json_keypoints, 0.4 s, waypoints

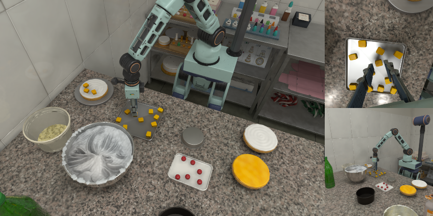R 463 -232 925, -1 0 -100, -91 -41 1, 36. Base. Camera 1096 137 1784, -61 -22 -76, -37 93 3
{"arm": {"points": [463.6, -231.8, 1045.3, 488.1, -220.5, 925.1, 437.2, -243.3, 925.6]}, "base": [0.0, 0.0, 0.000]}

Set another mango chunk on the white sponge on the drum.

{"arm": {"points": [463.6, -231.7, 1019.3, 487.9, -220.1, 899.1, 437.3, -243.7, 899.6]}, "base": [0.0, 0.1, 0.000]}
